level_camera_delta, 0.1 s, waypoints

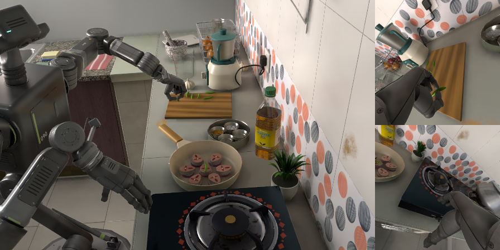R -199 646 670, 0 100 0, 98 0 -20, 96, tips 15 -12 123, 21 106 124, 4 106 125, -13 107 122, -28 104 102. L -97 762 1386, 0 100 1, -84 0 -55, 0, tips 18 -35 106, 19 -54 108, 7 -44 71, -10 -41 63, -21 -39 57. Base. Camera 1631, -4 54 84, 100 7 0

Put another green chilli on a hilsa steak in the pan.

R500500500500500500500 L509499445500514500501t500499500i500502499m500500500r500501501l501500501 B500499500
